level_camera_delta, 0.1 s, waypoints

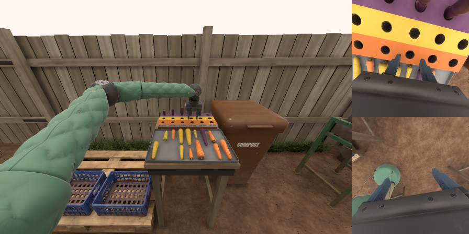R 666 206 140, 0 100 0, 98 0 -21, 110. L 123 404 770, 1 99 12, 100 -1 -3, 50. Base. Head 12 27. Camera 500, 0 46 89, 100 0 0

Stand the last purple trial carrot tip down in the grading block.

R500500500500500500500 L530507464480499500500 B500500500 E497501
